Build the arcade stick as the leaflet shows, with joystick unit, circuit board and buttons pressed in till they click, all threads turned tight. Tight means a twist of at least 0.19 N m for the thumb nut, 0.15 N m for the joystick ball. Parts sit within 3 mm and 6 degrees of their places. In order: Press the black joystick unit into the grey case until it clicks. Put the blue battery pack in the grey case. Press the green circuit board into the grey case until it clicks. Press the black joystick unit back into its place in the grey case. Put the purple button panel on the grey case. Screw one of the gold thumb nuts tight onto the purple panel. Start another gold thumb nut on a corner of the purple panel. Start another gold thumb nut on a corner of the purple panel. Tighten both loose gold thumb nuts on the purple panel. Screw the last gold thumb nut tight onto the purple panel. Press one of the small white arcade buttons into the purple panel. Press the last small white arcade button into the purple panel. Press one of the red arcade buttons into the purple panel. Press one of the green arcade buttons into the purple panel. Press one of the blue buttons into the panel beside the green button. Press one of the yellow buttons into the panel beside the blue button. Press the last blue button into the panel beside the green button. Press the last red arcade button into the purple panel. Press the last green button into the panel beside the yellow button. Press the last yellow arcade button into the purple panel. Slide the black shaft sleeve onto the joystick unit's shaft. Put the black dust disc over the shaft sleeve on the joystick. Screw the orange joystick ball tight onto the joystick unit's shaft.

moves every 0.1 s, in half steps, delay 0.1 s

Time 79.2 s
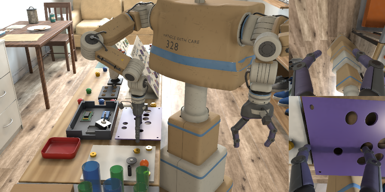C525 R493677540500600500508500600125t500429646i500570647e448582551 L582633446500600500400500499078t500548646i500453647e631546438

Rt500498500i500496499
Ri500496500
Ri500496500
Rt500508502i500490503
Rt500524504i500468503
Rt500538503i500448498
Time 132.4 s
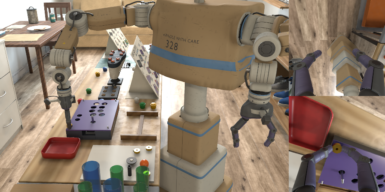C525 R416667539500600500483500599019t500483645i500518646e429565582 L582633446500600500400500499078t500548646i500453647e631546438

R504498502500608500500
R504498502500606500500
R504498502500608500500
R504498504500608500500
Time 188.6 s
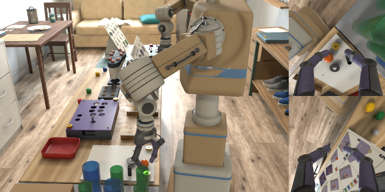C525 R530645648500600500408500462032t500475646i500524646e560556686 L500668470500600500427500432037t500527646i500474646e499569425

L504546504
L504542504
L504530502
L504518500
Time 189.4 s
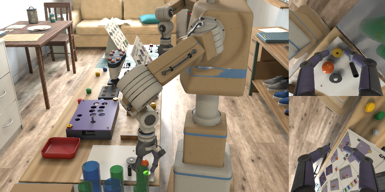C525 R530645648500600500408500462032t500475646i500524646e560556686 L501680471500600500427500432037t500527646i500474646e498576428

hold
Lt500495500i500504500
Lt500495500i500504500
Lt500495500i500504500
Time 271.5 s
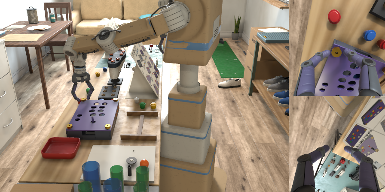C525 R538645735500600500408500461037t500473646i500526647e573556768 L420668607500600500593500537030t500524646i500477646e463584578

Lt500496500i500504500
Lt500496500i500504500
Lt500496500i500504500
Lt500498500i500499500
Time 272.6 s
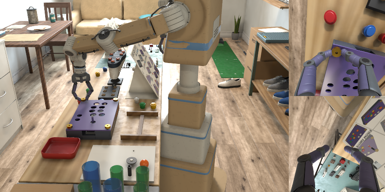C525 R538645735500600500408500461037t500473646i500526647e573556768 L420668607500600500599500516019t500517646i500482646e463583579

L504496498500608502500
L504496498500610502500
L504496496500610500500
L504496498500610500500
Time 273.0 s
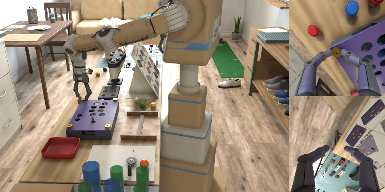C525 R538645735500600500408500461037t500473646i500526647e573556768 L420668607499600500582501443019t500517646i500482646e463582579

L506496498500610500500
L506496498500610500500
L506496498500610500500
L506496498500610500500
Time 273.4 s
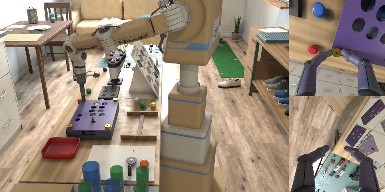C525 R538645735500600500408500461037t500473646i500526647e573556768 L420668607500600500508500400019t500518646i500483646e462581581

L506496498500610502500
L506496498500610502500
L506496498500608500500
L506496498500610500500
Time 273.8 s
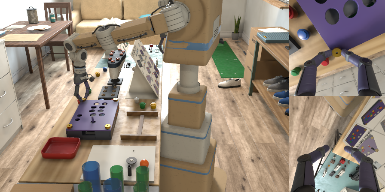C525 R538645735500600500408500461037t500473646i500526647e573556768 L420668607499600500442500418019t500518646i500483646e462580580

L506496498500608500500
L506496498500610500500e498484502
L506496498500608502500
L506496496500610502500
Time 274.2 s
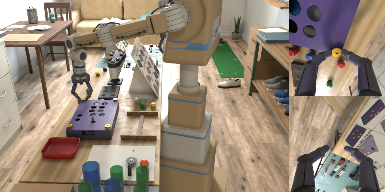C525 R538645735500600500408500461037t500473646i500526647e574556768 L420668607500600500400500494019t500518646i500483646e461577580

L506496498500610500500
L506496498500610500500
L506496498500610500500
L506496496500608502500
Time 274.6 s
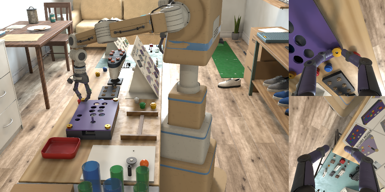C525 R538645735500600500408500461037t500473646i500526647e574556768 L420668607500600500420500560019t500518646i500483646e460575579

L506496496500584502500
L504498496500546500500
hold
hold
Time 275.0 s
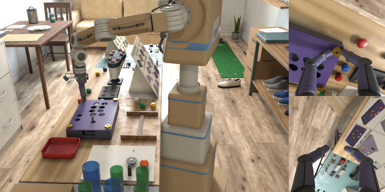C525 R538645735500600500408500461037t500473646i500526647e574556768 L420668607500600500467500594019t500518646i500483646e460573579

hold
Lt500478490i500529486
L506496498500504500500t500469482i500541474
L504496496500528500500t500468482i500542473
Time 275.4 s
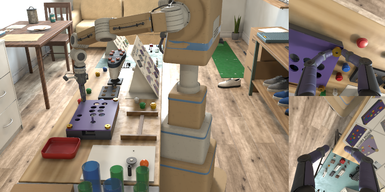C525 R538645736500600500408500461037t500473646i500526647e574556768 L420668607500600500466500594018t500517646i500483646e460573579

L504496496500556500500t500468482i500543473
L504496496500572502500
L504496496500574502500i500543472
L504496496500574500500
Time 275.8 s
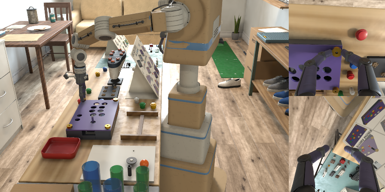C525 R538645736500600500408500461037t500473646i500526647e574556768 L420668607500600500505500600017t500517645i500483646e460571579

L504496496500570500500
L504496496500546500500
L504496496500518500500
hold
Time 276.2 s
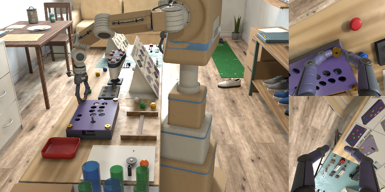C525 R538645736500600500408500461037t500473646i500526647e574556768 L420668607500600500543500590017t500517645i500483646e459569579

hold
L504496496502502500500t500483493i500524489
Lt500501500i500501500
Lt500502500i500498500
Lt500504500i500497500
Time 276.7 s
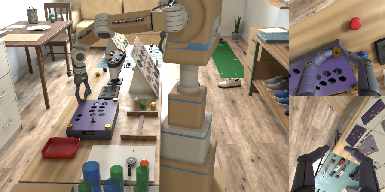C525 R538645736500600500408500461037t500473646i500526647e574556768 L420668607500600501543500590019t500518646i500482646e459568578

Lt500507500i500493500
Lt500508500i500492500
Lt500505500i500494500
Li500498500
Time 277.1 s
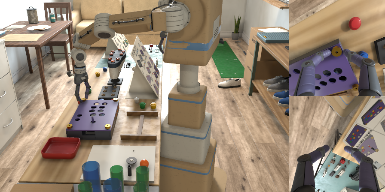C525 R538645736500600500408500461037t500473646i500526647e574556768 L420668607500600501544499590033t500525646i500476647e459568578

L502488498
L502472496
L502458496
L502454496
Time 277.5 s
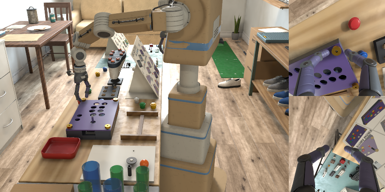C525 R538645736500600500408500461037t500473646i500526647e573556768 L420666607500600501544499590037t500527646i500473647e459567578

L502464496
hold
L504494498
hold
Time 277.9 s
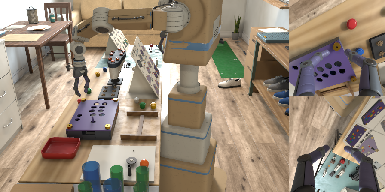C525 R538645735500600500408500461037t500473646i500526647e574556768 L420659607500600501544499590037t500527646i500473647e458562576

hold
L520494493498492498500t500502500i500499500
L541492488498482498500
L557488487498474496500t500501500
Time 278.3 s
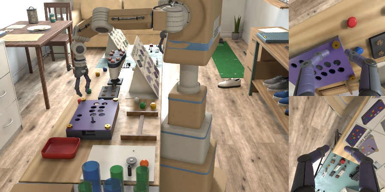C525 R538646736500600500408500461037t500473646i500526647e573556768 L423659607501600500540500592038t500528646i500473647e458561575

L565488488500470496500i500499500
L571490490500468494500
L572494494498468494500
L572496498498468492500
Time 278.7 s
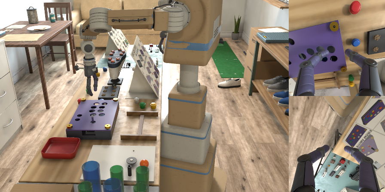C525 R538645735500600500408500461037t500473646i500526647e574556768 L436657605503600500519500598040t500529646i500472647e457559565

L574498502500466492500
L574500506500466492500
L572502510500468494500
L571504514500468494500
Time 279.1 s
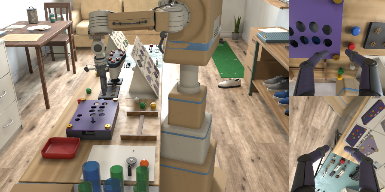C525 R538645735500600500408500461037t500473646i500526647e573556768 L453657606508600501492499600040t500528646i500472647e458562559

L569506516500468492500
L569510520500466492500
L565512524502468494500
L565512528502468494500
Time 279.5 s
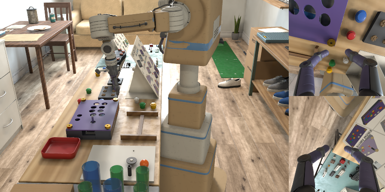C525 R538645735500600500408500461037t500473646i500526647e573556768 L467660611511599504469500595040t500528646i500472647e458567560

L563514528502468494500
L562516534502466494500
L560518536504466494500
L554518535504468494500
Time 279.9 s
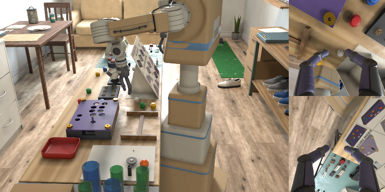C525 R538645735500600500408500461037t500473646i500526647e573556768 L478663617514599508450500587040t500528646i500472647e458571563

L550518535504472496500
L538516530504476496500
L531514524502480498500
L515506511502490498500
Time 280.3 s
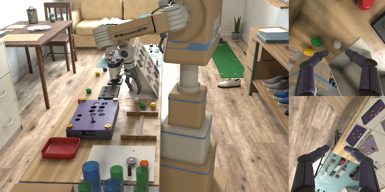C525 R538645736500600500408500461037t500473646i500526647e573556768 L488667625515598513433500574040t500528646i500472647e460579570

hold
hold
hold
hold
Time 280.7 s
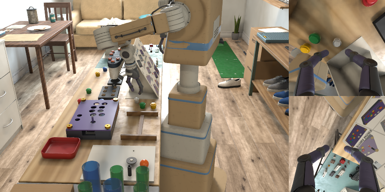C525 R538645736500600500408500461037t500473646i500526647e573556768 L489667626515598514432500573040t500528646i500472647e460579570

hold
L500500498
hold
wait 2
L502516498
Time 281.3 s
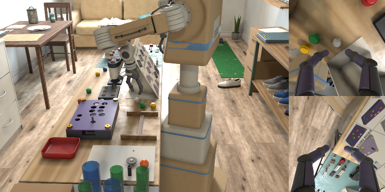C525 R538645736500600500408500461037t500473646i500526647e573556768 L488668626515598514432500573040t500528646i500472647e460580570

L502534498
L502544498
L502542498
L502532498
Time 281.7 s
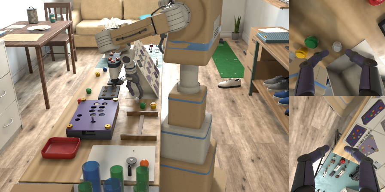C525 R538645736500600500408500461037t500473646i500526647e573556768 L489676626515598514432500573040t500528646i500472647e462585570

L502518498
hold
hold
hold
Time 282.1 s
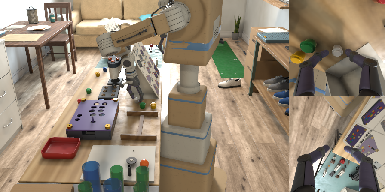C525 R538645736500600500408500461037t500473646i500526647e573556768 L489679626515598514432500573040t500528646i500472647e463587570

Lt500495500i500505500
hold
Lt500495500i500505500
Lt500495500i500505500
Lt500496500i500505500
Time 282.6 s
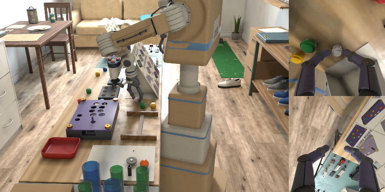C525 R538645736500600500408500461037t500473646i500526647e573556768 L489679626515598514432500573030t500523646i500477647e463587570

Lt500495500i500505500
Lt500499500i500502500
Lt500496499i500507498
Lt500493497i500512495
Lt500491497i500513495
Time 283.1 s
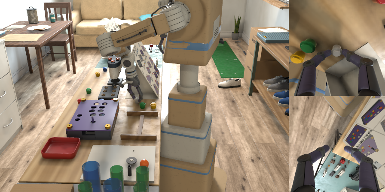C525 R538645736500600500408500461037t500473646i500526647e573556768 L489679626515598514432500573024t500520646i500480646e463587570

Lt500490497i500513496
L500494498
L500490498
L502484498
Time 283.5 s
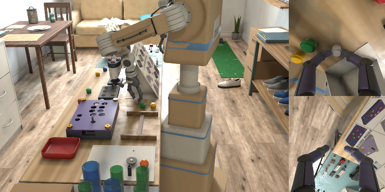C525 R538645736500600500408500461037t500473646i500526647e573556768 L489678626515598514432500573023t500519646i500480647e462586570

L495476490
L479466475500498500500
L464456460
L453446449500498500500
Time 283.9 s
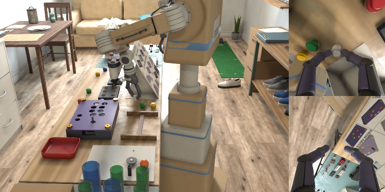C525 R538646736500600500408500461037t500473646i500526647e573556768 L486673623515598514431500573023t500519646i500480647e461583568

L445442443
L440440436
L436442432498498500500
L432444430
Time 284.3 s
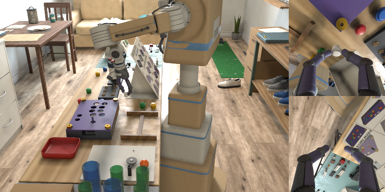C525 R538645735500600500408500461037t500473646i500526647e573556768 L474661611514598514431499572023t500519646i500480647e459574554

L432450428500498500500
L430456428500498500500e513460445
L428464424e515464453
L424470424500498500500
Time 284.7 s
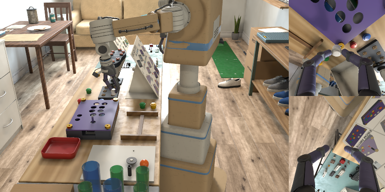C525 R538645735500600500408500461037t500473646i500526647e573556768 L459651596514598514430499571023t500519646i500480647e462565539

L424480422500496500500
L424490424
L424498422498498500500
L424506422
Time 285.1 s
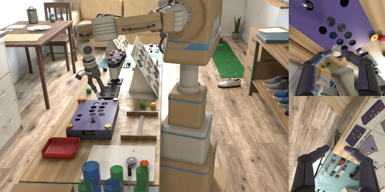C525 R538645735500600500408500461037t500473646i500526647e573556768 L442648580514598515428500570023t500519646i500480647e465561532

L428514426498498502500
L434522432
L441528441498498502500
L455530451
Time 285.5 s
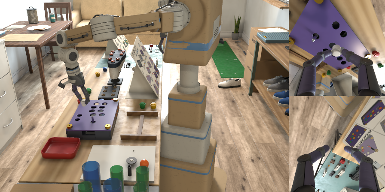C525 R538645735500600500408500461037t500473646i500526647e573556768 L426653563514598515427500569023t500519646i500480647e463562537

L470532468
L483534483
L494526494
L500512498
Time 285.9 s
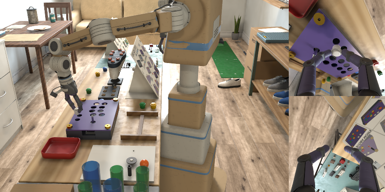C525 R538645735500600500408500461037t500473646i500526647e573556768 L421659558514598515427500569023t500519646i500480647e461566543

L504502500500498502500
hold
hold
hold
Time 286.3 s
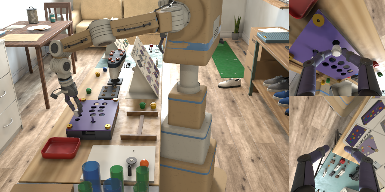C525 R538645735500600500408500461037t500473646i500526647e573556768 L421660559513598515427500568023t500519646i500480647e461567543

hold
L504496500
L506496502
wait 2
L504496500
hold
L504498500
L502508496498500502500
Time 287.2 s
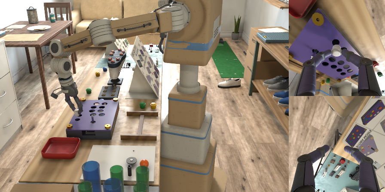C525 R538645735500600500408500461037t500473646i500526647e573556768 L421660559513598515427500568023t500519646i500480647e461567542

L502518492496500502500
L502518494496500502500
L502514496
L502512498
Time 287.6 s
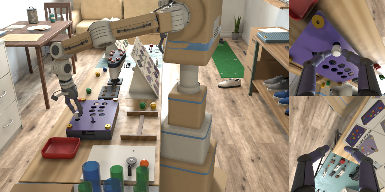C525 R538645735500600500408500461037t500473646i500526647e573556768 L421663558513598513427501568023t500519646i500480647e461569543

L504510500
L504510500
L504508500
L504504500
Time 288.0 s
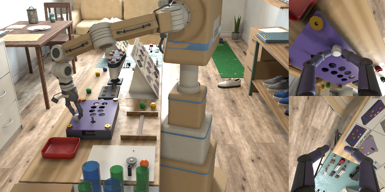C525 R538645735500600500408500461037t500473646i500526647e573556768 L421666558512598512427501568023t500519646i500480647e461571545

hold
hold
Lt500494498i500511497
Lt500498499i500504499
Lt500501500i500499500
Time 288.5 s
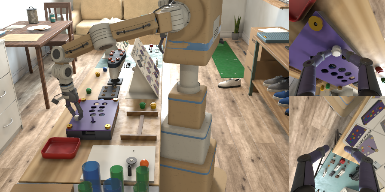C525 R538645735500600500408500461037t500473646i500526647e573556768 L421667558512598512427501568023t500519646i500480647e461571545

Lt500503500i500497500
Lt500503500i500496500
hold
Lt500502500i500499500
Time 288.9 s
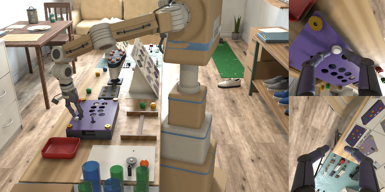C525 R538645735500600500408500461037t500473646i500526647e573556768 L421667558512598512427501568030t500523646i500477647e461571545

hold
L504494500
L504480500
L502468500500500502500
L500474504499500512500
L495488510497498524500
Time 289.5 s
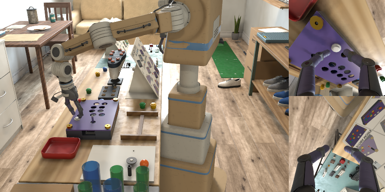C525 R538645735500600500408500461037t500473646i500526647e573556768 L421664558512599512427500568032t500524646i500476647e461569543

L491496516496498530500
L489498515496498530500
L493506512499500520500
L500516504
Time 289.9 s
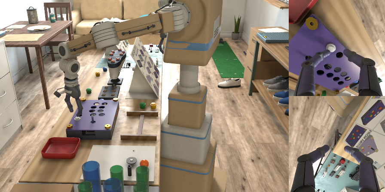C525 R538645735500600500408500461037t500473646i500526647e573556768 L418663561491599509427487567032t500524646i500476647e466568531

L502522500
L502522500
L502520500
L500514502i500498502
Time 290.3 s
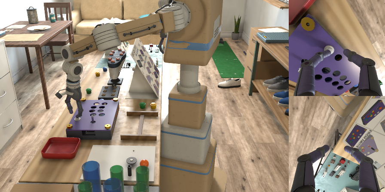C525 R538645735500600500408500461037t500473646i500526647e573556768 L418666561490599509427486567030t500524646i500478645e466569531

L500494502502500500500i500496503
L500472502500500498500i500496504
L506458496491500489500i500497503
L510452493483500481500i500500501
